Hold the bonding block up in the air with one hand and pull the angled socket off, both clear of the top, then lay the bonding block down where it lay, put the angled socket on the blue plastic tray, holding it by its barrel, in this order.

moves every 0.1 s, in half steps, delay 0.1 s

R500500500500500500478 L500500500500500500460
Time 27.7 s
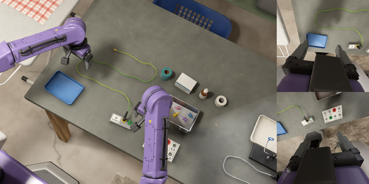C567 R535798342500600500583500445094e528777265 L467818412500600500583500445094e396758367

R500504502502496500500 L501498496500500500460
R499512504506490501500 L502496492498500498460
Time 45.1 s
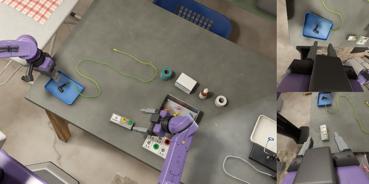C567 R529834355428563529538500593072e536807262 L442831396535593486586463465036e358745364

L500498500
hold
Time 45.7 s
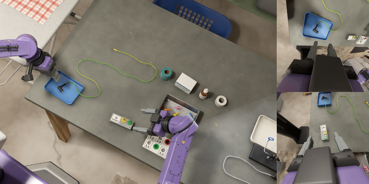C567 R529834355428563529538500593072e536807262 L442830396535593486586463465036e358745363

hold
hold
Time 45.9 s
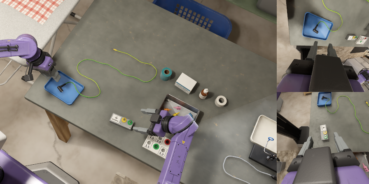C567 R529834355428563529538500593072e536807262 L442830396535593486586463465036e358745363

hold
hold
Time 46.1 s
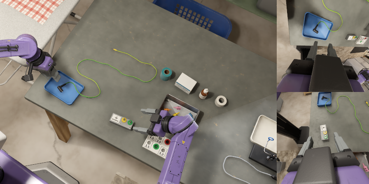C567 R529834355428563529538500593072e536807262 L442830396535593486586463465036e358745363

hold
hold
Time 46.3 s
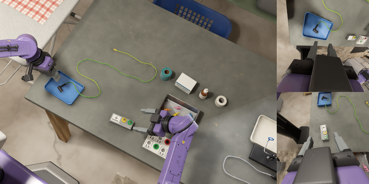C567 R529834355428563529538500593072e536807262 L442830396535593486586463465036e358745363

hold
hold
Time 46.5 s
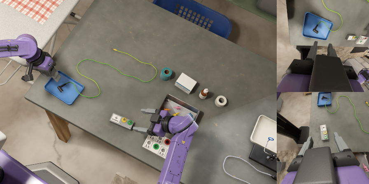C567 R529834355428563529538500593072e536807262 L442830396535593486586463465036e358745363

hold
hold
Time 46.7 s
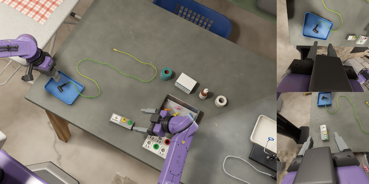C567 R529834355428563529538500593072e536807262 L442830396535593486586463465036e358745363

hold
hold
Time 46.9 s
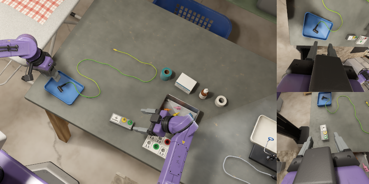C567 R529834355428563529538500593072e536807262 L442830396535593486586463465036e358745363

hold
hold
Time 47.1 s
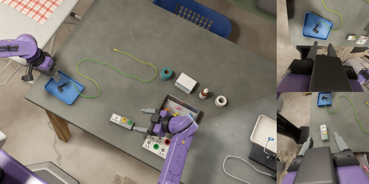C567 R529834355428563529538500593072e536807262 L442830396535593486586463465036e358745363

done
